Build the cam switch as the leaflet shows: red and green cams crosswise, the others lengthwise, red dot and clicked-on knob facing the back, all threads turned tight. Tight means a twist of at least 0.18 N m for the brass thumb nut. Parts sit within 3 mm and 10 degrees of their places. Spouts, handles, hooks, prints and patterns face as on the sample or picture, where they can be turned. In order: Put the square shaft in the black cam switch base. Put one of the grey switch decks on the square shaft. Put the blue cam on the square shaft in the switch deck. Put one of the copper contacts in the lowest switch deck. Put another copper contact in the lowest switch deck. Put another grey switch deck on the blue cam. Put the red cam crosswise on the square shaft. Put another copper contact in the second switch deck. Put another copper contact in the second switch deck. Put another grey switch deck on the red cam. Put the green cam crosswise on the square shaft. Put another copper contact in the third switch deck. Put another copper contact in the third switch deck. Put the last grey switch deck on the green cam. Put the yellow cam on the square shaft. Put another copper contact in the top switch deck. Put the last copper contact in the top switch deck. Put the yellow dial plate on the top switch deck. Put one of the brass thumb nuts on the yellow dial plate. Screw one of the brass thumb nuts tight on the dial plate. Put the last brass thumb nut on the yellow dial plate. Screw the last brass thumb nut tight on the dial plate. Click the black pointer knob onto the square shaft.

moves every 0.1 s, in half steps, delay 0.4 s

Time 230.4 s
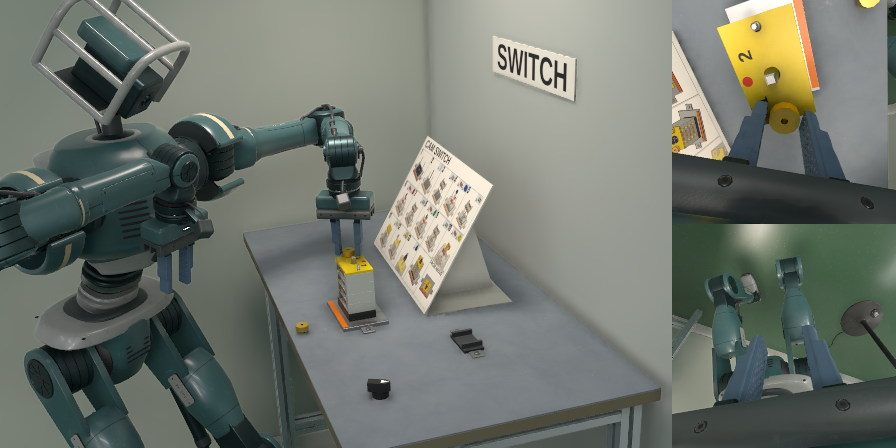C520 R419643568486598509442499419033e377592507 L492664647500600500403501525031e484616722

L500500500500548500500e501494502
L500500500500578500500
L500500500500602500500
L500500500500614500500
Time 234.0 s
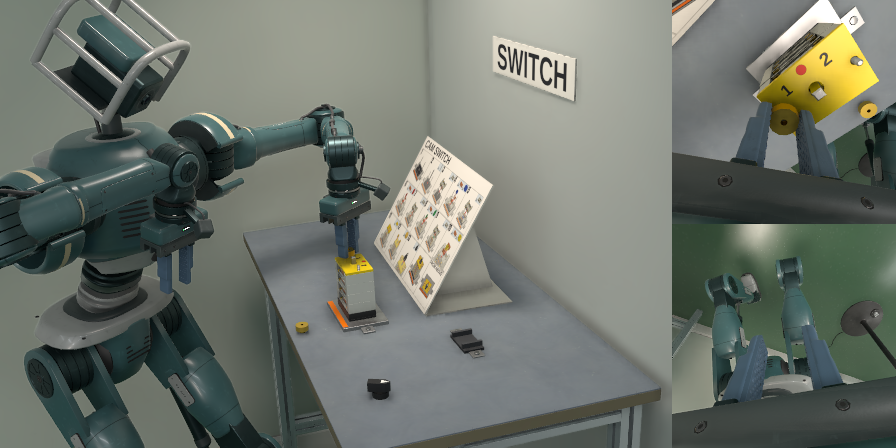C520 R419643568486598509442499419033e377591507 L492664647500600499435500424024e484615722

L500500500502514499500
L500500500502528499500
L500500500500536500500
L501500502500534500500
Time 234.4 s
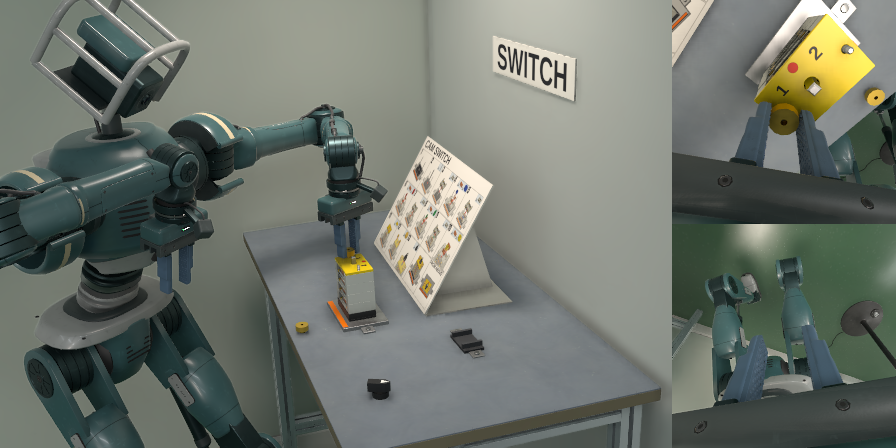C520 R419643568486599509442499419033e377591507 L492664647500600499426499433025e483616722

L501500502500522500500
L500500500500510500500
hold
hold
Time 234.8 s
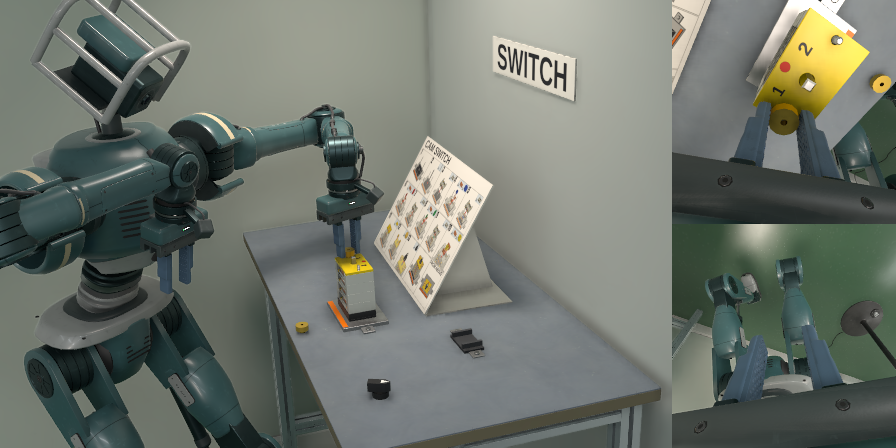C520 R419643568486599509442499419033e377591507 L492664647500600499415500447026e484616721

L500500500500500500510
L500500500500500500506
hold
hold
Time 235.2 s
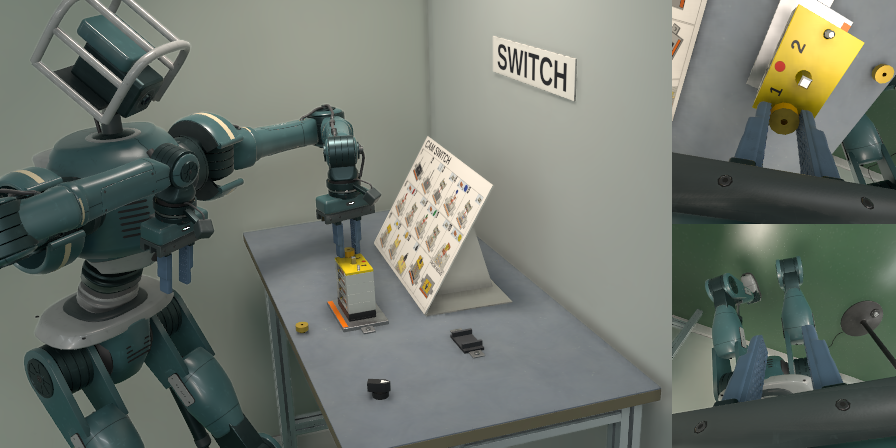C520 R419643568486598509442499419033e377591507 L492664647500600499412500453025e484616722

L500494500
L500482500
L494468494500498500508
Re498500501 L485456484500496500500e514484483
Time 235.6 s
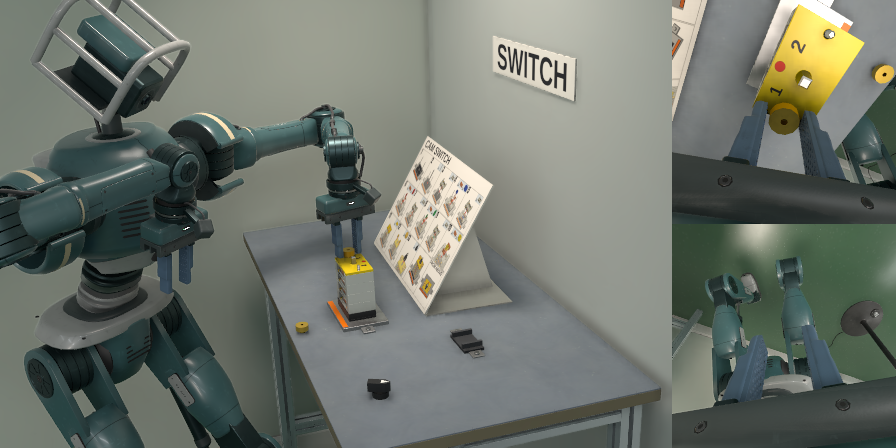C520 R419643568486598509442499419033e377591507 L492664647500600499412500453031e484616722

L469458468500492500500
L449472451500484500500
L431488433500478500500
L422496423500474500500
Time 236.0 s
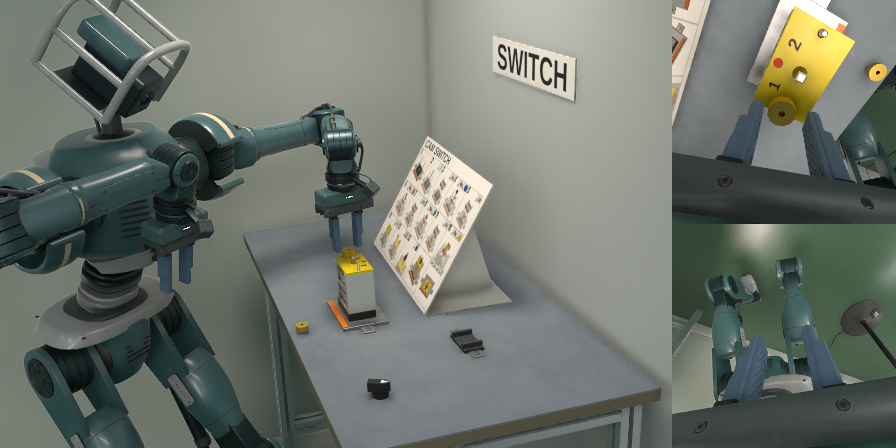C520 R419643568486599509442499419033e377591507 L491660646500600499412500452039e484615721

L423504425500476500500
L433512437500480500500e535494408
L453530456501484502500e521502433
Re502506499 L473550473499490502500e510516464
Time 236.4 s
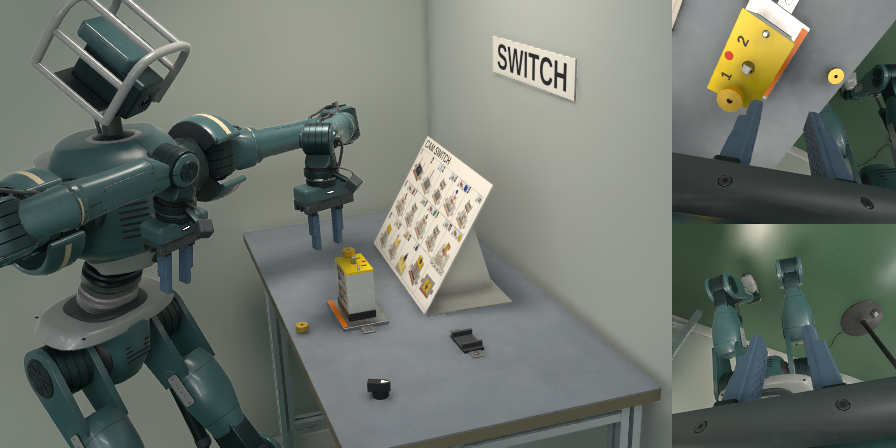C520 R419643568486599509442499418033e377591507 L480655635501600500418501442039e491613711

L488572487
L494584495
L499586498
L500586500
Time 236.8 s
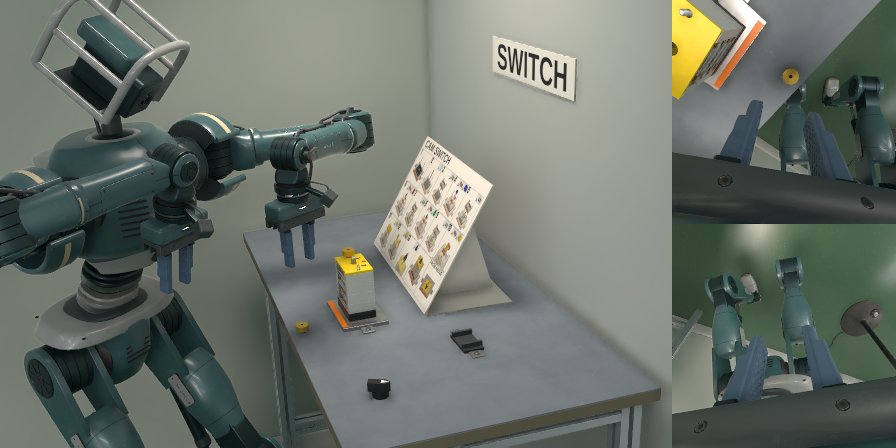C520 R419642568486599509442499418033e377591507 L468659623501600501427501432039e499612692

L501572502
L501550502
L500528500
hold
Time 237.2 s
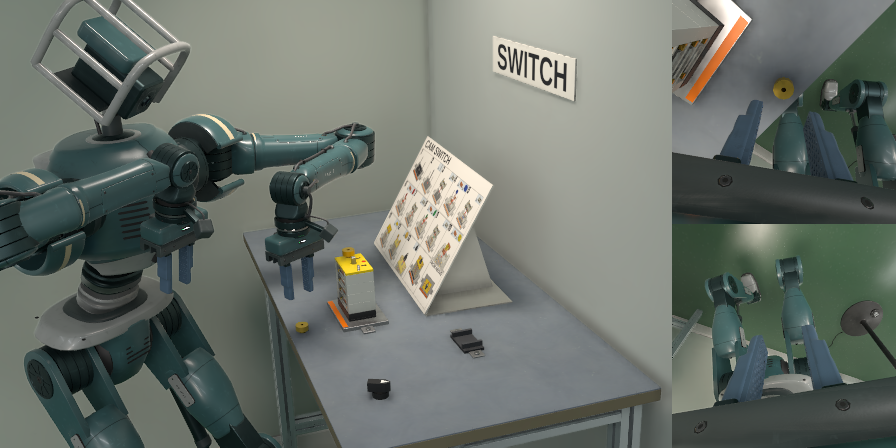C520 R419643568486598509442499419033e377592507 L467676622500600500427500431039e499620690

hold
hold
hold
L500510500
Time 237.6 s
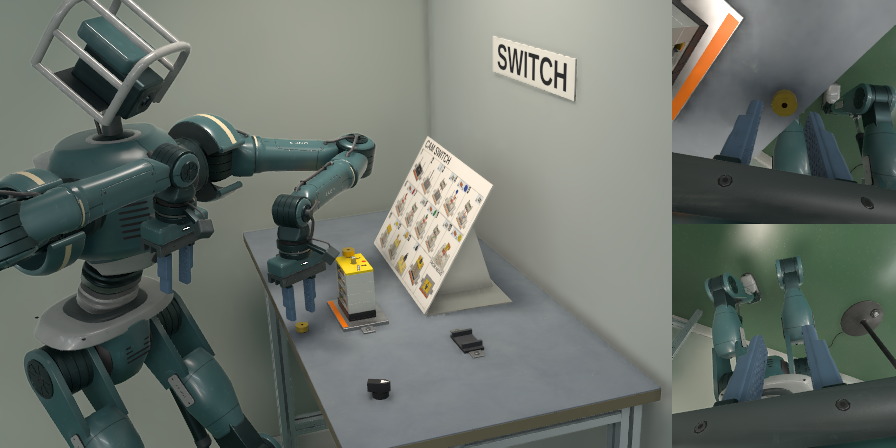C520 R419643568486599509442499419033e377592507 L467685622500600500427500431039e498625690

L500522500
L500532500502500499500
L501534502
L500526500
L500516500
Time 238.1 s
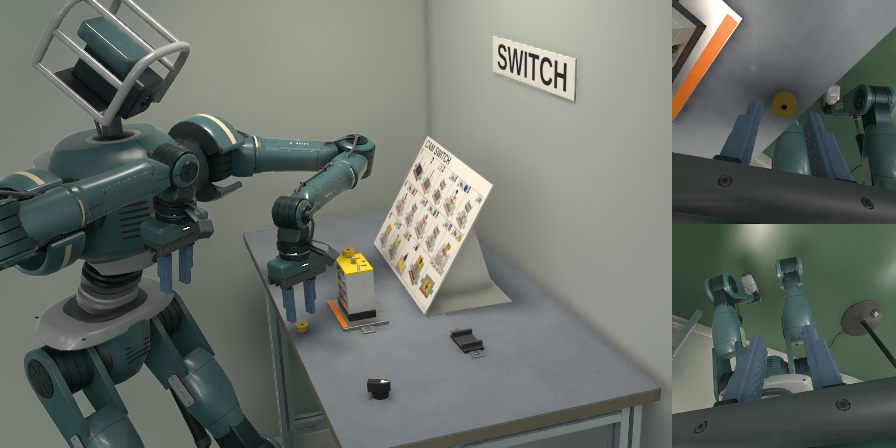C520 R419643568486598509442499419033e377592507 L467687622500600500427500431039e498626690

hold
hold
hold
L500500500500500500461
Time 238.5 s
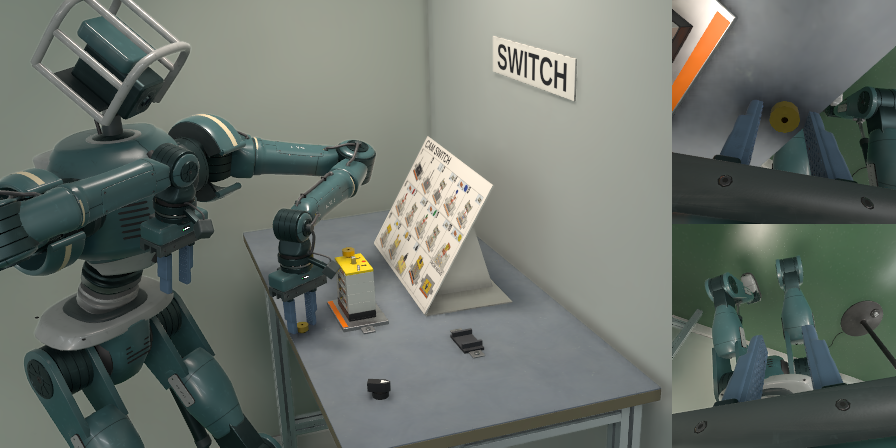C520 R419643568486598509442499419033e377592507 L467693622501600501428501431039e498629690

hold
hold
hold
hold
hold
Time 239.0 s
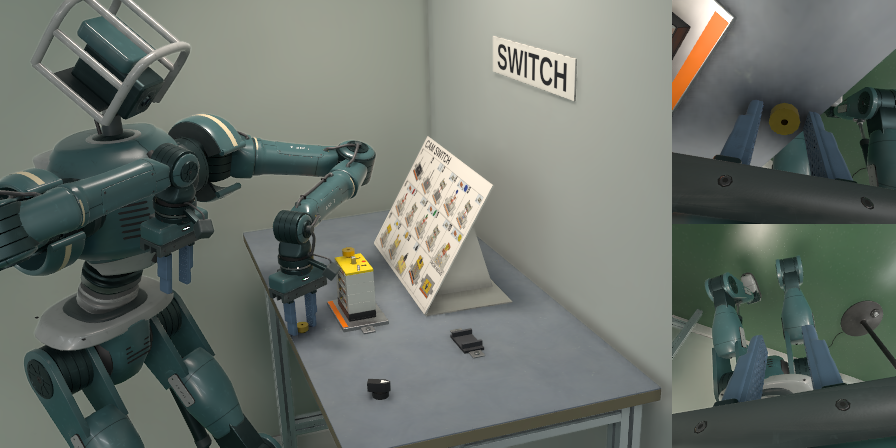C520 R419643568486598509442499419033e377592507 L467693622501600500427501431035e498629690

L500492500
L500480500
L500454500500498500500
L500426500500492500500e507456502
L500398500500478500500e507448504
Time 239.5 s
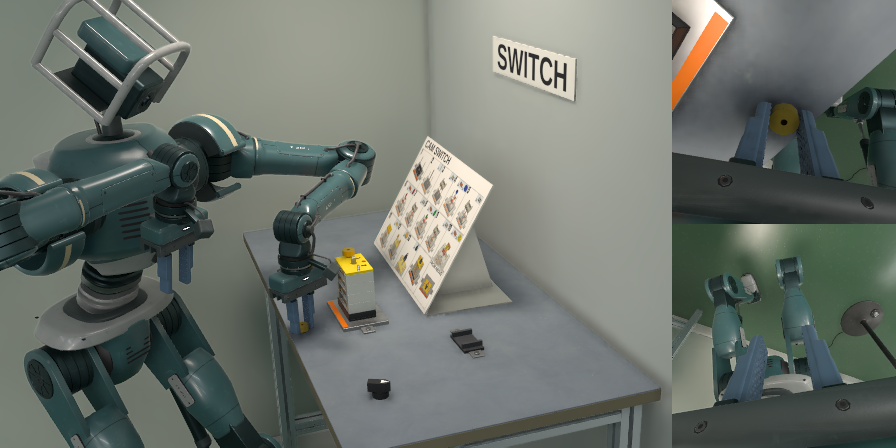C520 R419643568486598509442499419033e377592507 L467693622501600501427501431025e498629690

L502380501500458500500e504440499
L507382504500444500500
L518394505500438500500
L538420509500436500500
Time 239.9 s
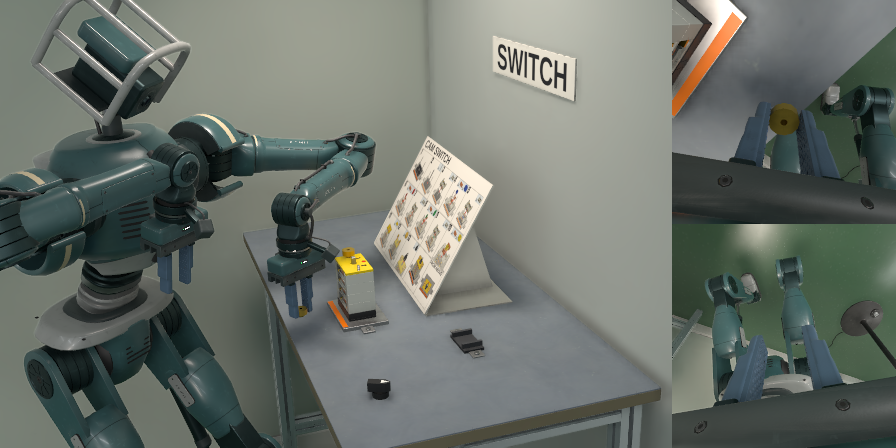C520 R419643568486598509442499419033e377592507 L467682622501600500430501428025e498625690

L563446514500436500500
L587470519500436500500
L603488523500436500500
L599504522500444500500
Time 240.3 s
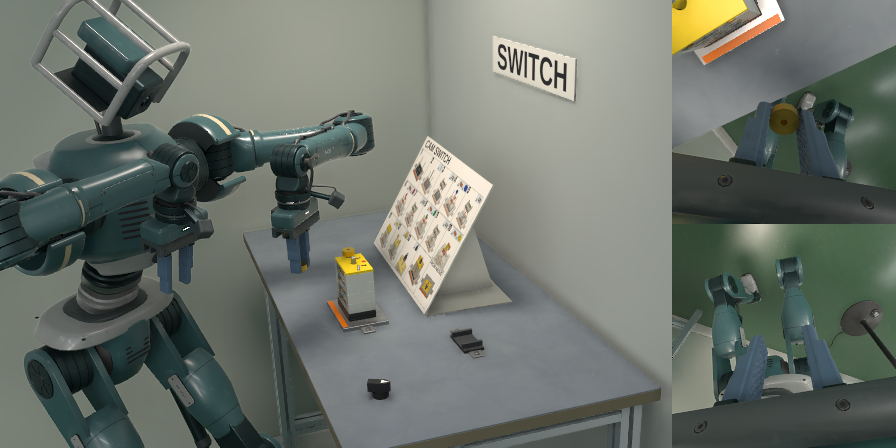C520 R419643568486598509442499419033e377592507 L469658623501600500464500407025e499613691

L577516518500458500500
L549524510499472498500
L526530504499486498500
L509526501502496499500
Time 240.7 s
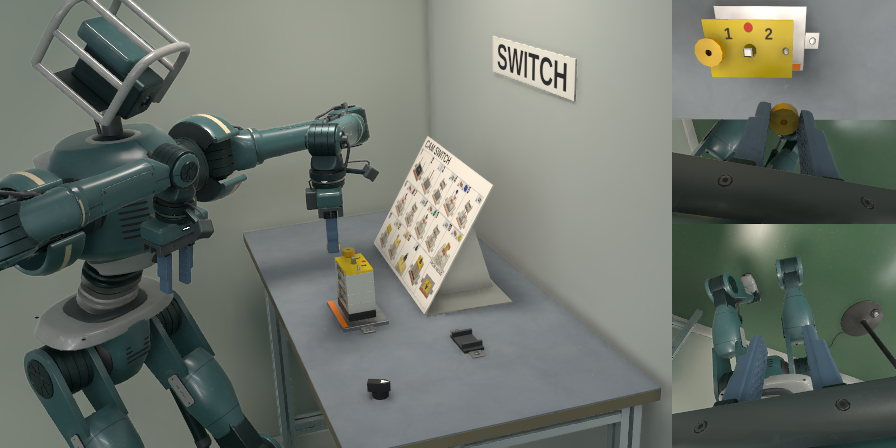C520 R419643568486599509442499419033e377592507 L488652627500600500510500400025e496611700

hold
L499502498500500500500
L500500500
hold
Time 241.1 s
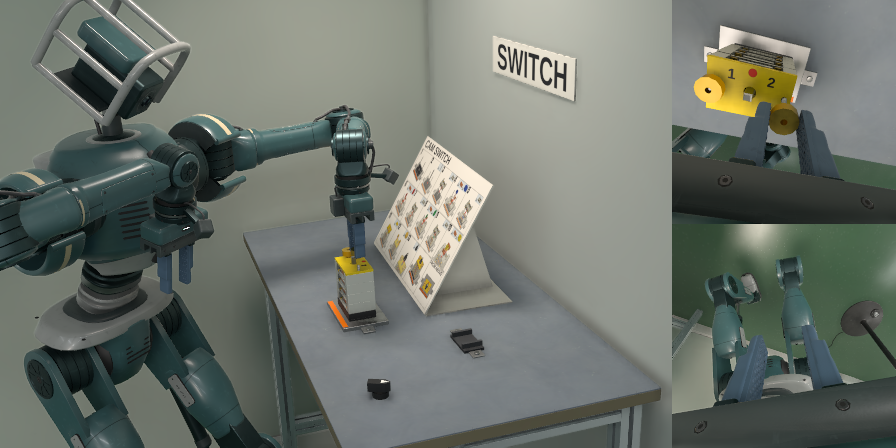C520 R419643568486599509442499419033e377592507 L496657629501600499526499403025e495613704

hold
L498502499
L498506499
L498510499
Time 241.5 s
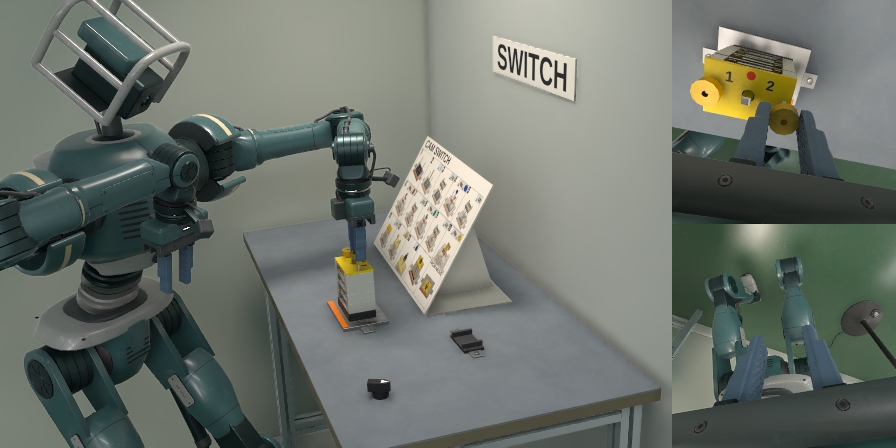C520 R419643568486598509442499419033e377592507 L497659629501600500527500404025e495614704

L500514500
L500514500
L501512502
L500510500
L500510500e501498502
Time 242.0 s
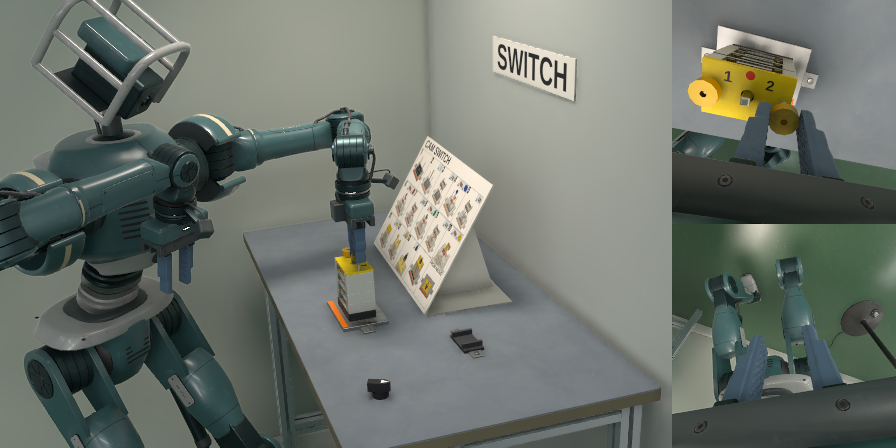C520 R419643568486598509442499419033e377592507 L496660629500600500527500404025e495614704

L500508500e501496502
L500504500
hold
hold
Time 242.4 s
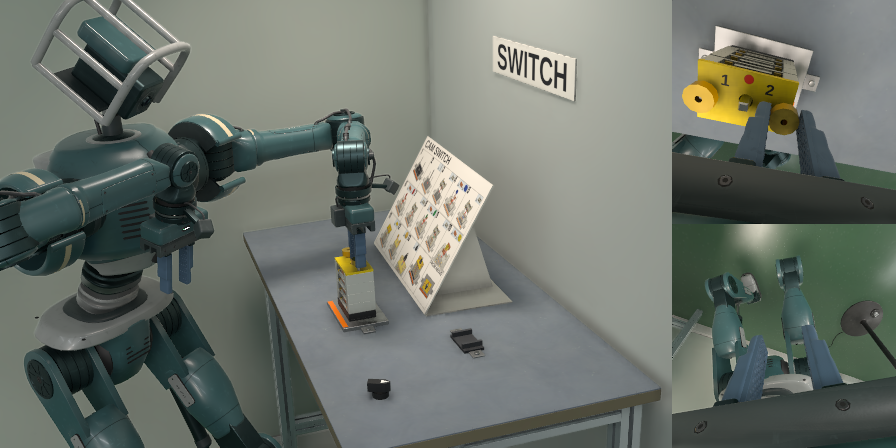C520 R419643568486598509442499418033e377592507 L497662629501600500527500404025e495615704

L500502500500528500504
L500502500500558500500
L500502500500582500500
L500502500500592500500
L500502500500598500500
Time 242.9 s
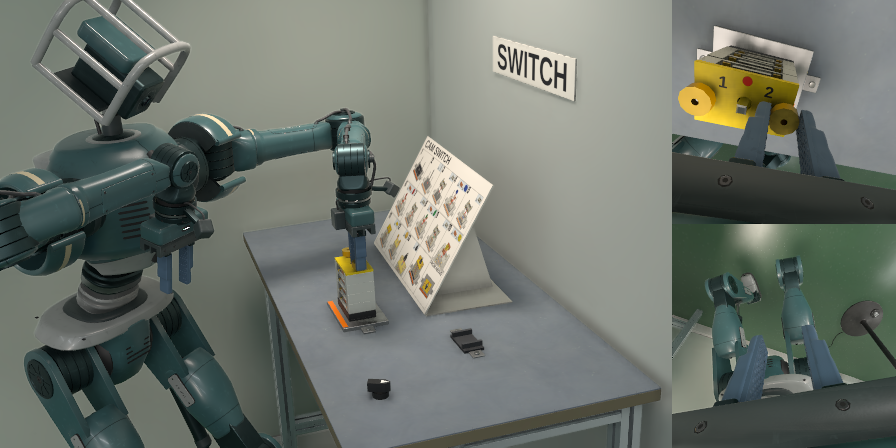C520 R419643568486598509442499418033e377592507 L497663629500600500527500404025e494615704

L500502500500598500500e501496502
L500502500500598500500
L500502500500598500500
L500502500500588500500
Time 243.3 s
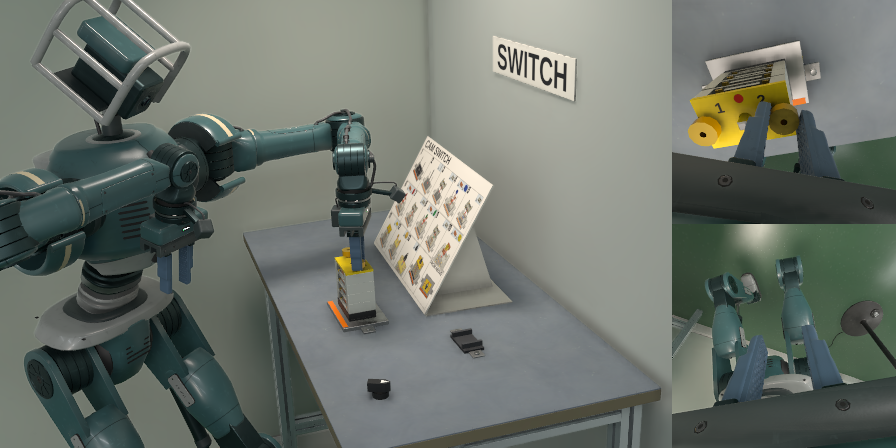C520 R419643568486598509442499419033e377592507 L497663629500600500475500403026e494615704

L500502500500572500500
L501502502500544500500
hold
hold
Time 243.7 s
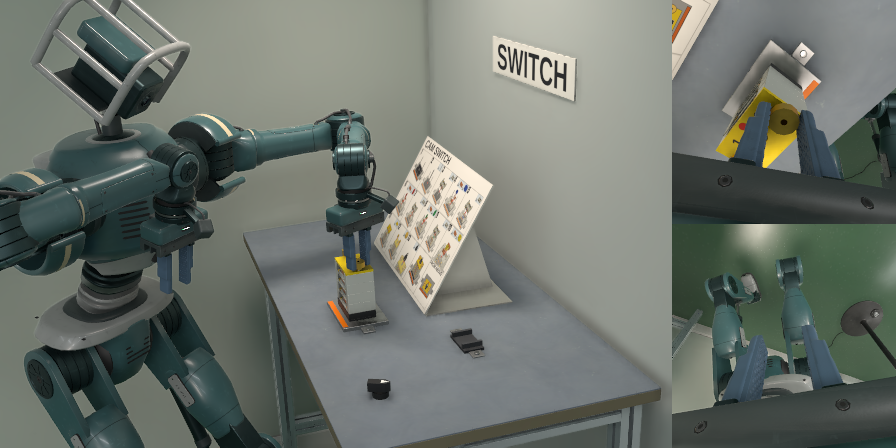C520 R419643568486599509442499419033e377592507 L497663629500600500418500443026e494615704

hold
L500502500500500500510
L500502500500500500506
L500500500
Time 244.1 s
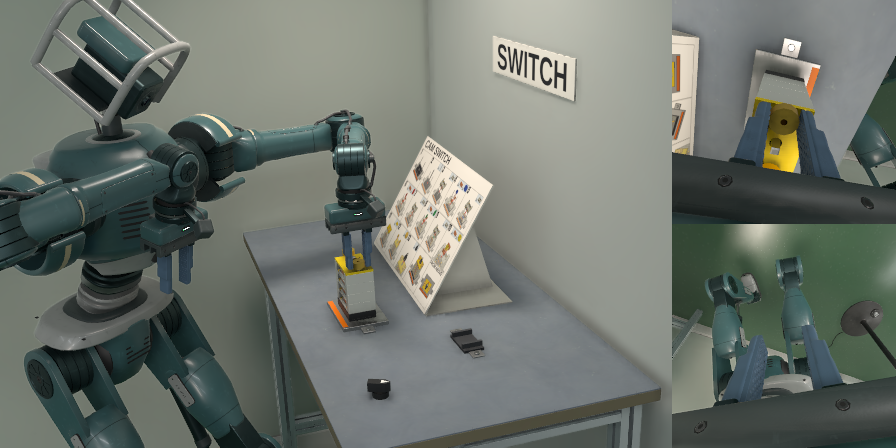C520 R419643568486598509442499419033e377592507 L497664629500600499403500474026e494616704

hold
L500500500500482500500
L502500499500452500500
L502500499500424500500e502492499
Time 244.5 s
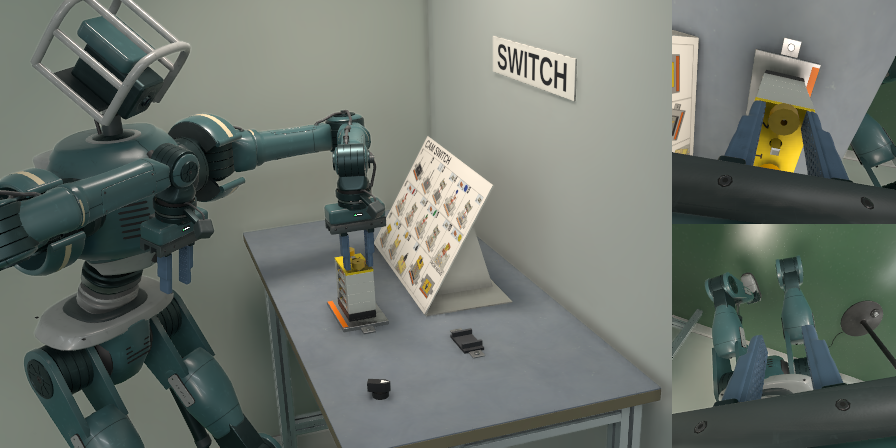C520 R419643568486598509442499419033e377592507 L497664629500600500403500474035e494616704

L500500500500404500500
L500498500500392500500
L500500500500388500500
L500500500500390500500
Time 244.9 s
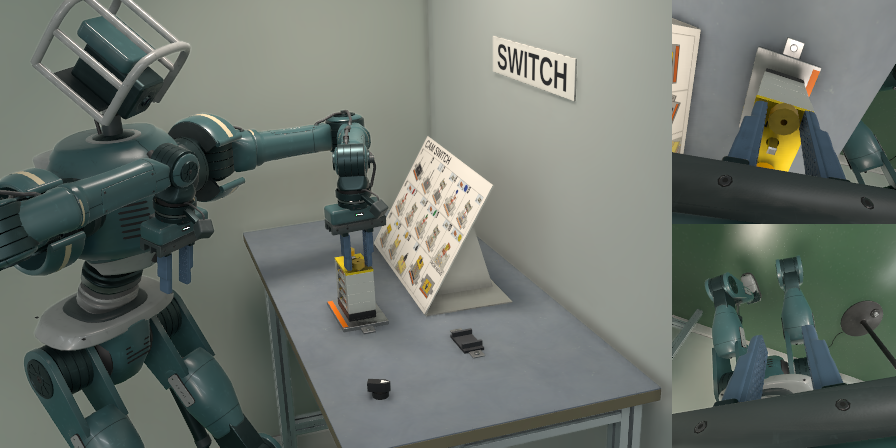C520 R419643568486598509442499419033e377592507 L496664629500600500406500466032e494616704

L500500500500388500500e501496504
L500500500498388501500
L500500500498388501500
L500500500500388500500
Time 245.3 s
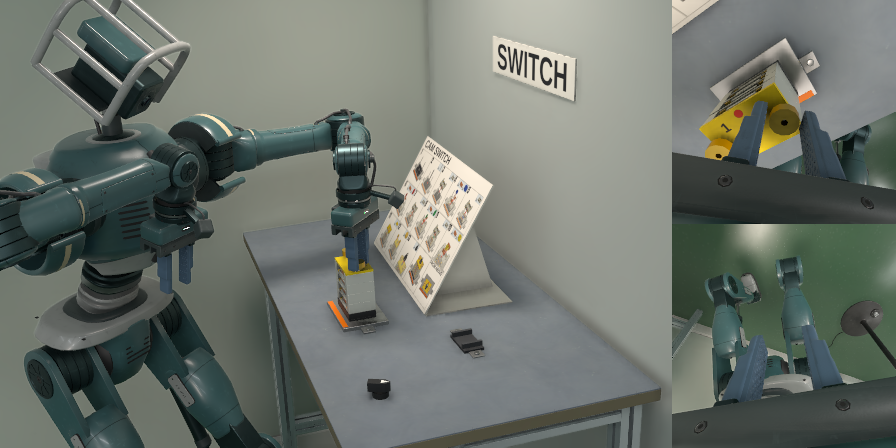C520 R419643568486598509442499419033e377592507 L497664629500600500459500409032e494615704

L500500500500390500500
L500500500500390500500e502496499
L500500500500388500500
L500500500500388500500
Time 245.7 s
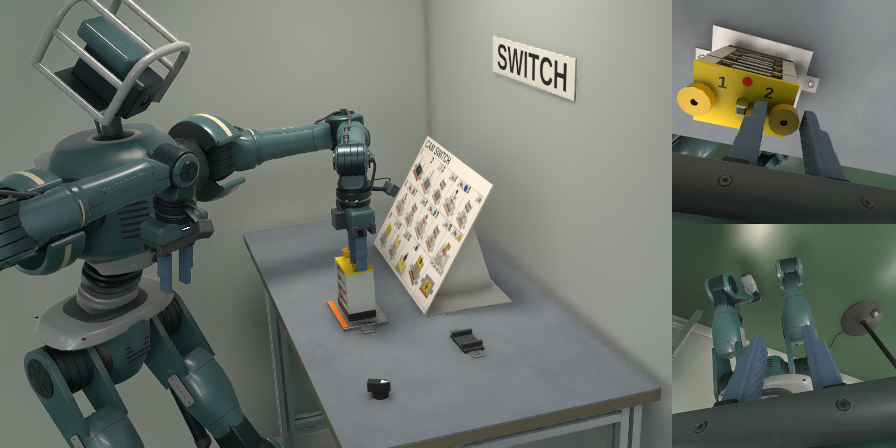C520 R419643568486599509442499419033e377592507 L497664629500600499537499407032e494615705

L500500500499388502500
L500500500499390502500e501496502
L500500500500388500500
L500500500500388500500
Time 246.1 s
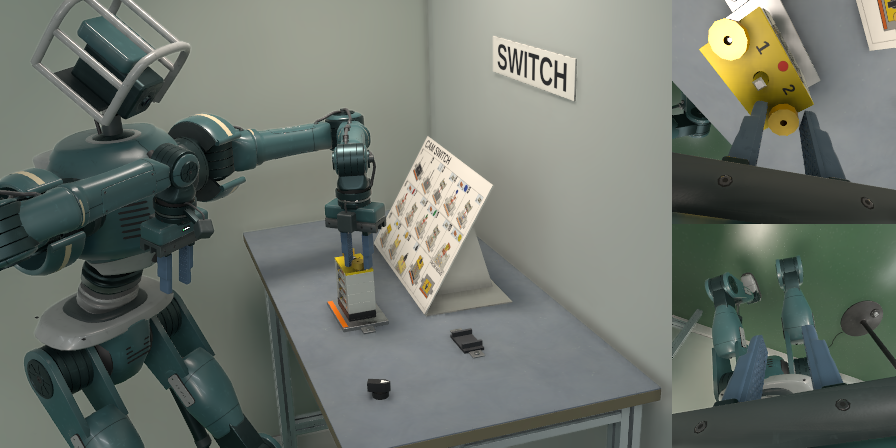C520 R419643568486598509442499419033e377592507 L497664629501600500592499461032e494615704

L500500500500390500500
L500500500500390500500e501496502
L500500500500390500500
L500500500498388501500
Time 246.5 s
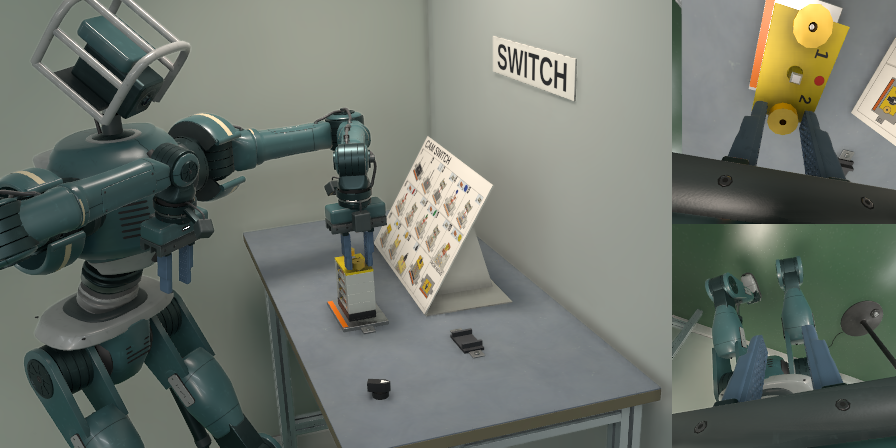C520 R419642568486599509442499419033e377592507 L497664629501600499592500540032e494615704

L500502500498388501500
Re498500501 L500500500500388500500e500496500
L500500500500390500500
L500500500500388500500
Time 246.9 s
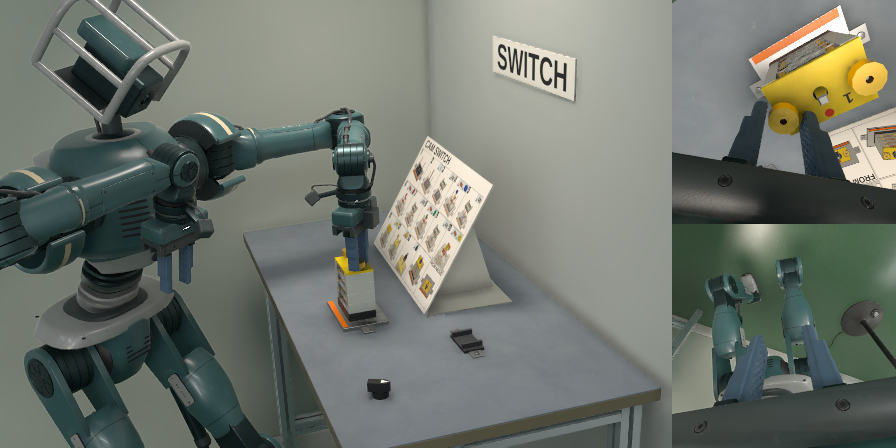C520 R419643568486599509442499418033e378592507 L497664629501600500536500593032e494614704

L500500500498388501500
L500500500498396501500e501496502
L500500500500408500500
L500500500500434500500
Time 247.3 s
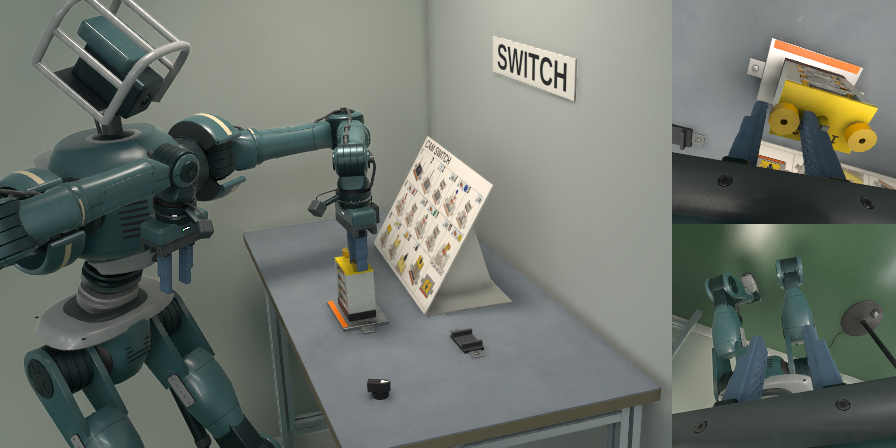C520 R419643568486598509442499419033e377592507 L497664629501600500459501591032e494614704

L500500500500468500500
hold
hold
L500500500500500500494
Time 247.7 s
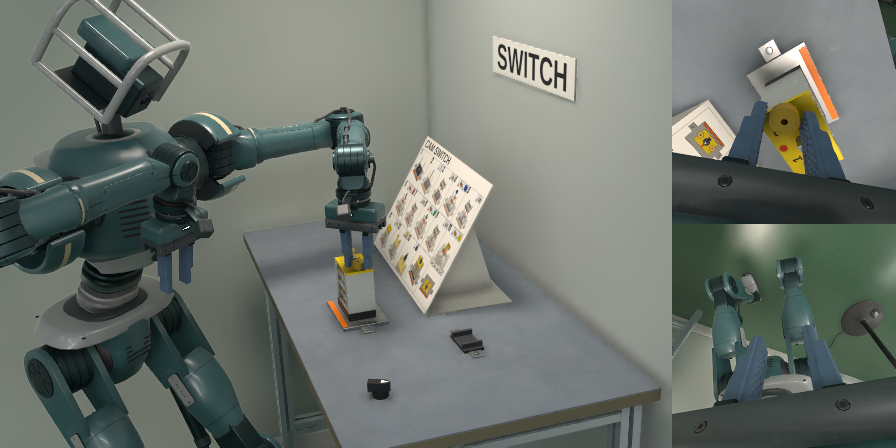C520 R419642568486599509442499419033e377591507 L497664629501600499408501539032e494614704

hold
hold
L500500500500500500494
hold
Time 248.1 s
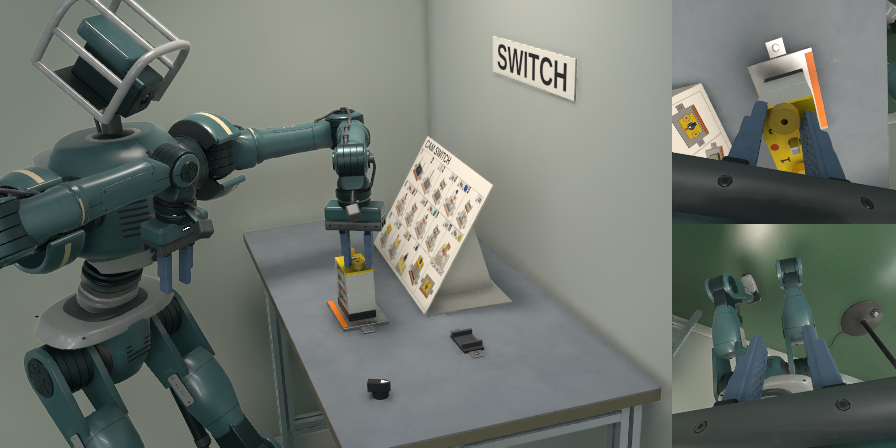C520 R419643568486598509442499418033e377591507 L497664629501600500403501526032e494614704

L500500500500500500494
L500500500500518500500
L500500500500548500500
L500500500500576500500
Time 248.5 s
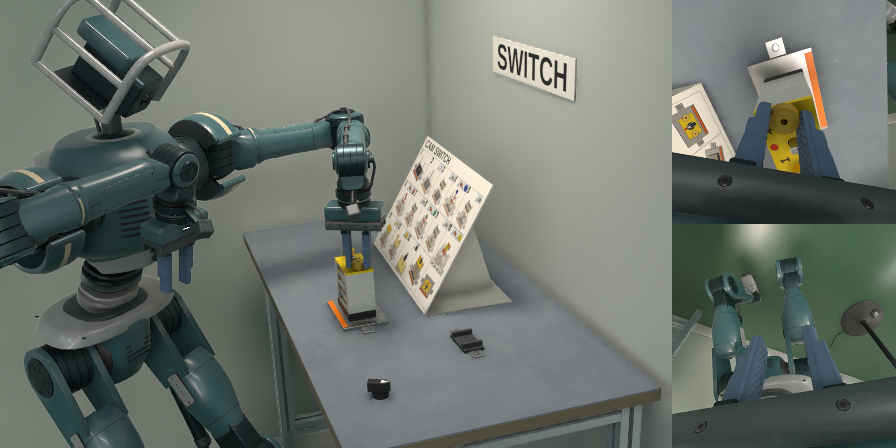C520 R419643568486598509442499419033e377591507 L497664629501600500403501525025e494614704

L500500500500596500500
L500500500500608500500e502496499
L500500500500610500500
L500500500500612500500
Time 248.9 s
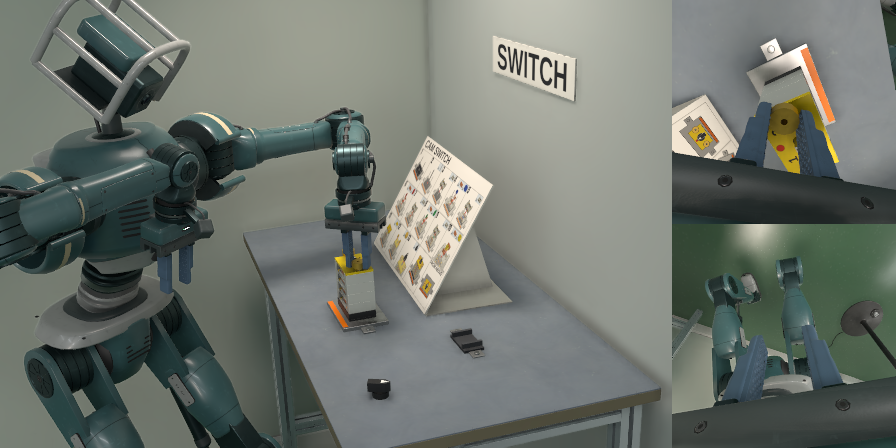C520 R419643568486598509442499419033e377591507 L497664629501600499411501546025e494614704

L500500500502612499500
L500500500502610499500
Re498500501 L500500500500610500500e500496500
L500500500500610500500
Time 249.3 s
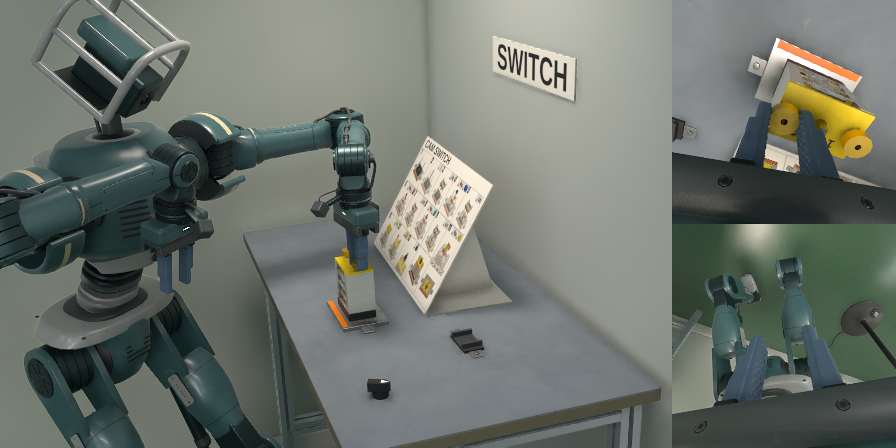C520 R419643568486598509442499419033e377591507 L497664629500600499467501595025e494614704

L500500500500612500500
L500500500500614500500
L500500500499612498500
L501500502499610498500e501498502
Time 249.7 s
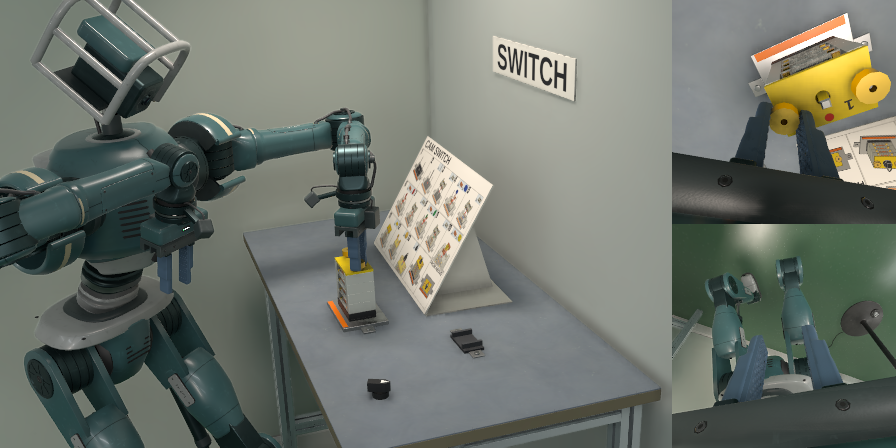C520 R419643568486599509442499418033e377591507 L497664629500600500536500593025e494615704

L501500502500612500500
L500500500502612499500
L500500500502612499504
L500500500500612500500e502496501
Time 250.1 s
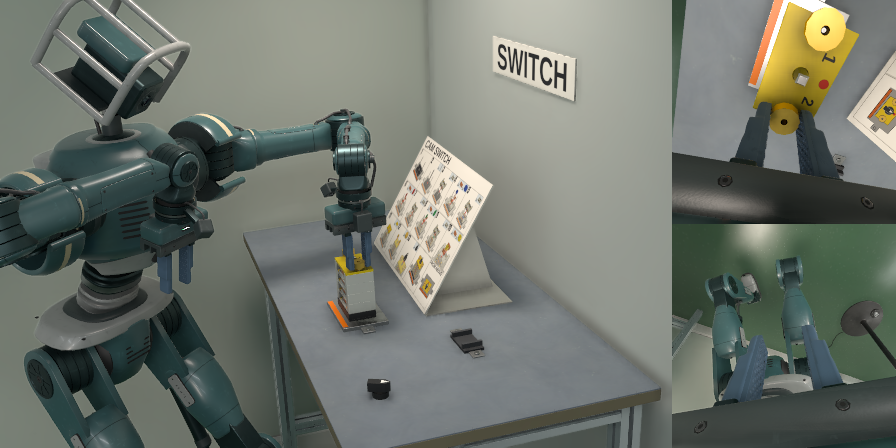C520 R419643568486599509442499419033e377591507 L497664629500600499595500530025e494615704

L500500500500612500500
L500500500499612498500
L500500500499612498500
L500500500500612500500
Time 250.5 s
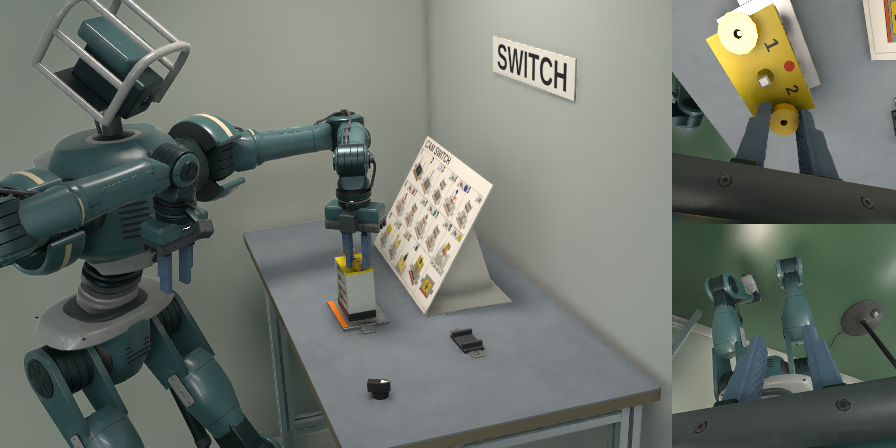C520 R419643568486598509442499418033e377591507 L497664629500600500588500453024e494615704

L500500500500610500500e502496499
L500500500500612500500
L500500500499612498500
L500500500499612498500
